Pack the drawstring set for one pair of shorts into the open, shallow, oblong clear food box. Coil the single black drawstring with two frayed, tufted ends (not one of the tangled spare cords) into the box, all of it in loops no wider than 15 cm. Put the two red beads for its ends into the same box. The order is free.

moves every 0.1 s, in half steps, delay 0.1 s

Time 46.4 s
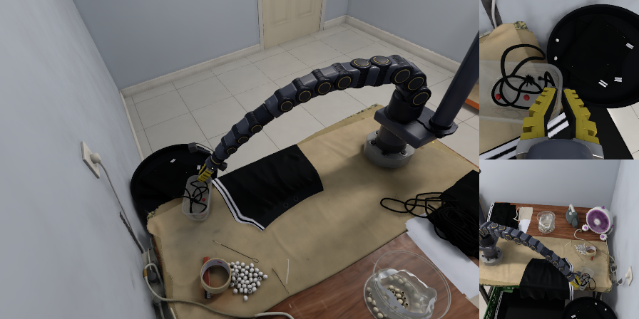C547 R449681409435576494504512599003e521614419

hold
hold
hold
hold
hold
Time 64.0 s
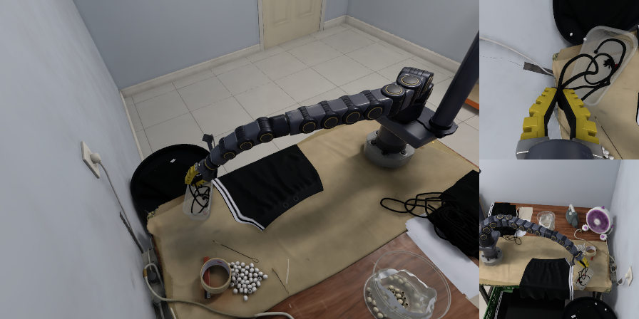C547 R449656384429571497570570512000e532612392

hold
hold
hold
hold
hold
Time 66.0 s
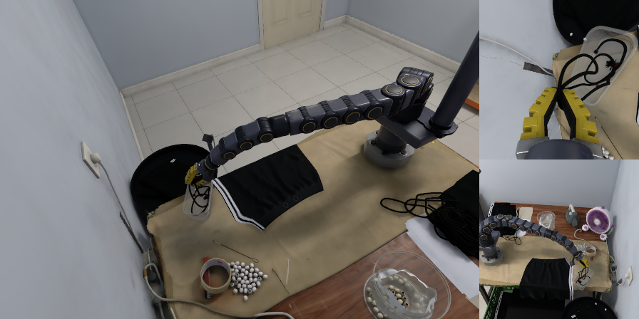C547 R449656384429571497570570512000e532612392

hold
hold
hold
hold
hold
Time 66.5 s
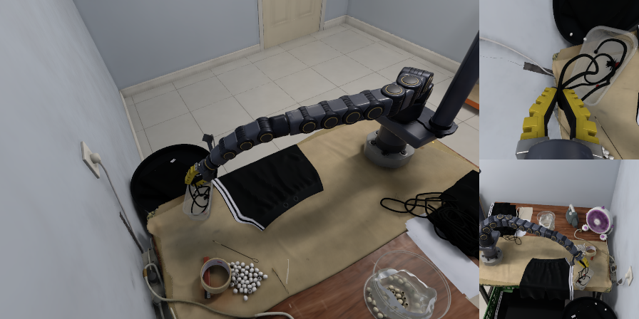C547 R449656384429571497570570512000e532612392

hold
hold
hold
hold
hold
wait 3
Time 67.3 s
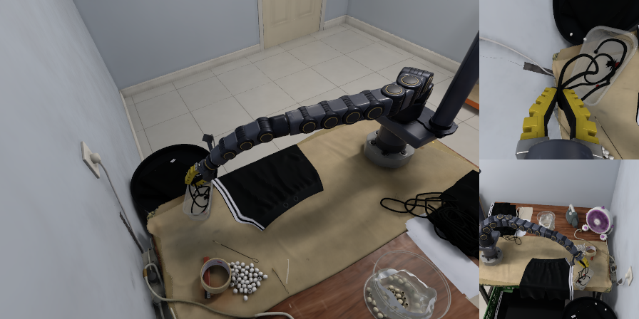C547 R449656384429571497570570512000e532612392

hold
hold
hold
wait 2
R500502500
R500516500501500498500
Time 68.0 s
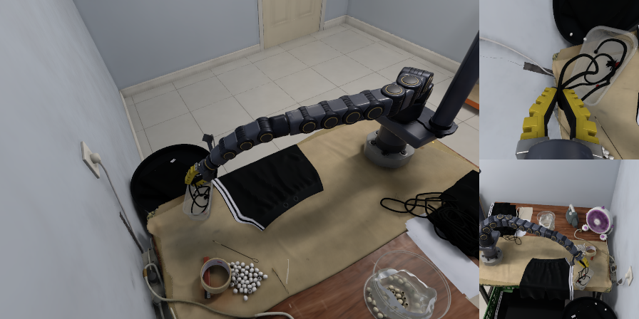C547 R449656384429571497570570512000e532612392

R500532500501500496500
R502544501501500496500
R501550498500500494500e491528503
R499548497500500494500e486522506
R496544501499502496500e482520509
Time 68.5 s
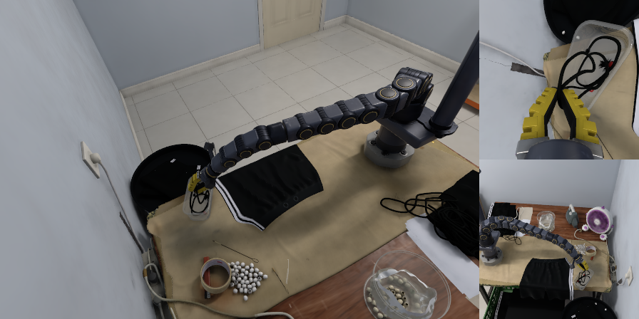C547 R449667384433574498573567512000e529619392

R494540498499500496500e484524510
R492538498499500496500e484530512
R492534500501500496500e485532514
R494530500501500496500e488534513
R496516499
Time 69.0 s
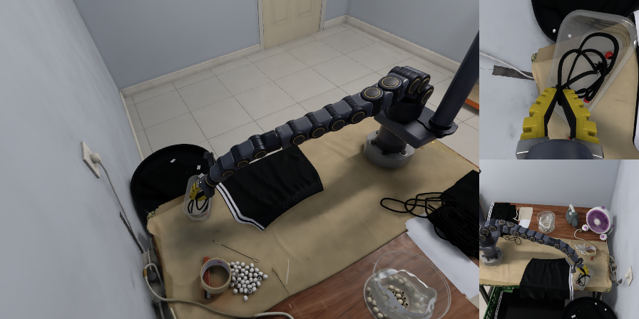C547 R447677383436577499576564512000e525627395

hold
hold
hold
R500500500
hold
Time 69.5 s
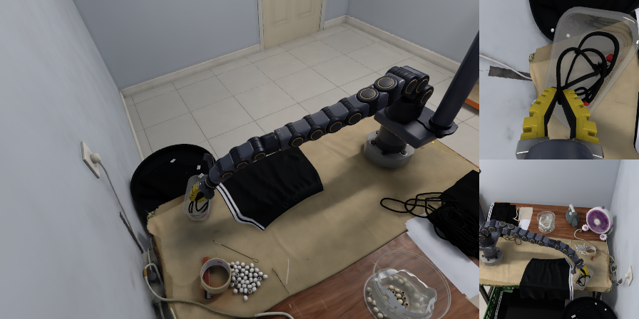C547 R447678384436577499576564512000e525628396

hold
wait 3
R500500500504492499500
R500500500508484500500
R499500502512478502500
R501500503515476500500
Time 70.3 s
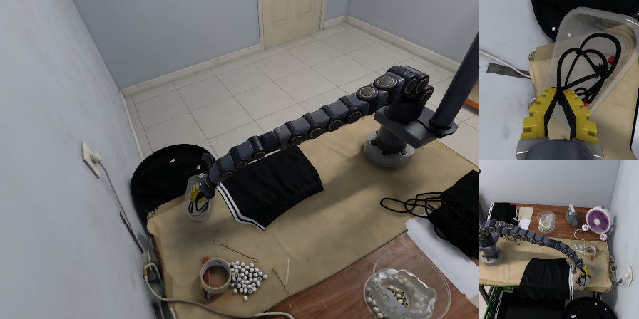C547 R447678383436577497575564518000e525627396

R502500501516474501500
R503504499516472501500
R501504503518470502500
R502500501518470502500
R502502501519470500500
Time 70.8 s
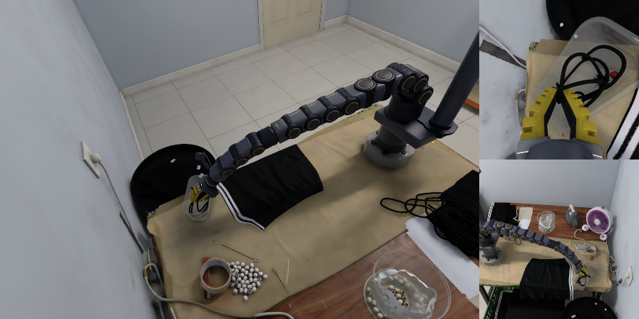C547 R447678384436577492565559548000e523622400

R502502501519470500500
R501504503518470502500
R502504501516470501500
R502504501517470499500
R502504501518470502500
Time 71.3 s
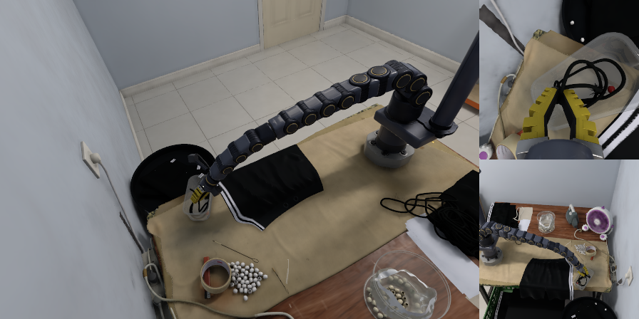C547 R448679384439578488548549573000e522623405

R502506501518470502500
R501508503518470502500
R504508499516470501500
R504510501516474501500e499506504
R502506501512478502500e498502499
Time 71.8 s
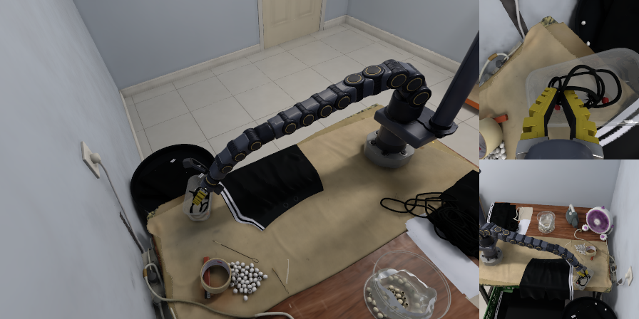C547 R449681384443580484524535590000e521627407

R503504499508484500500e499502497
R501502503506492500500
R501500498
hold
hold
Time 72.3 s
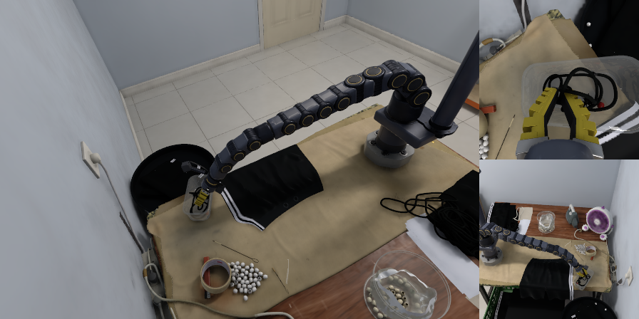C547 R449682384444581484515529594000e521627407

hold
hold
hold
hold
hold
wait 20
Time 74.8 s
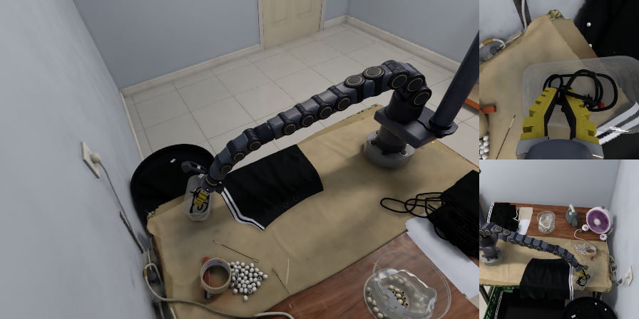C547 R449682384444581484515529594000e521627407

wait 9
R500500500500500500520
hold
hold
hold
R500498500
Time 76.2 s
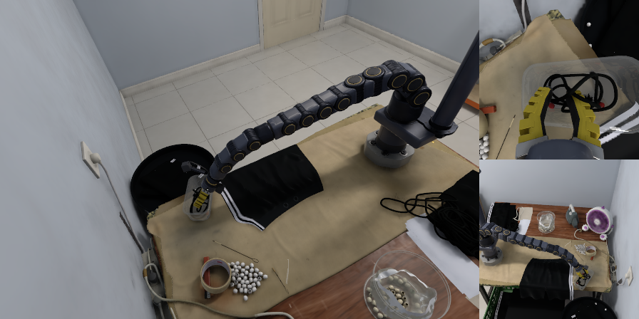C547 R449682384444581484515529594022e521627407

R508488502
R517476505
R525468508501498498500
R527460508503494497500
R527456508509488497500
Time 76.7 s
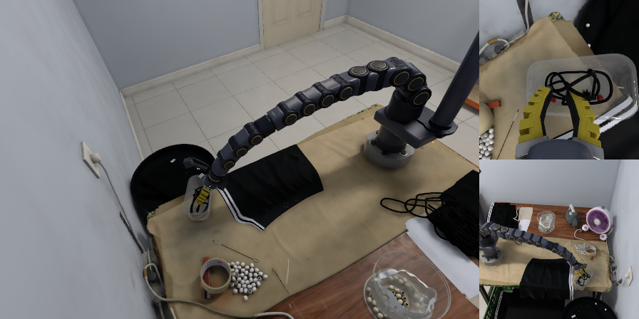C547 R453677385444581483514529595022e522612408

R527458506514480494500
R525456506516476490500
R525460508518474489500
R524456505519472491500
R524458505519472491500
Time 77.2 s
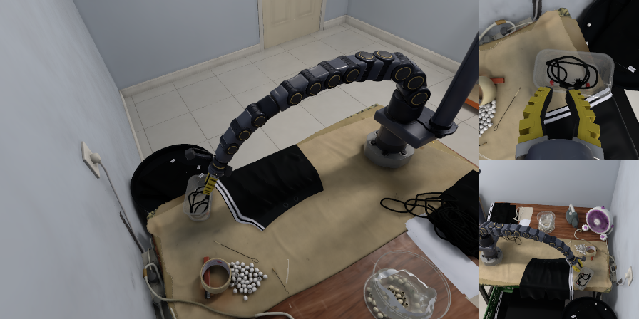C547 R460664387453587484496516599022e525599410

R524460505518472489500
R521458507518474491500
R517466505515478492500
R511476504510484495500
R506486502505492497500
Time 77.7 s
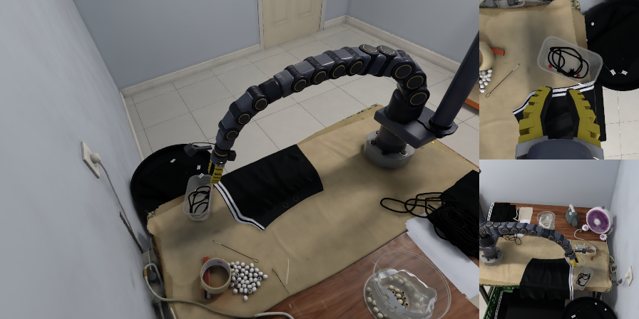C547 R465654389463592488474502596022e527592411

hold
hold
hold
hold
hold
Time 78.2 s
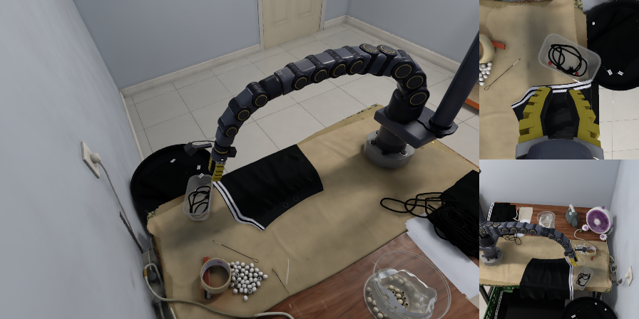C547 R466653389464593489472501596022e527591411

hold
hold
hold
hold
hold
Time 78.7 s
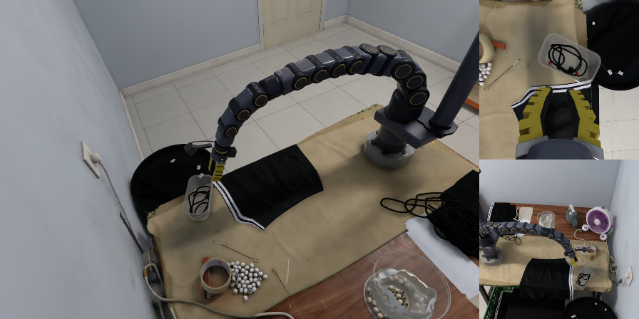C547 R466653389464593489472501596022e527591411

done
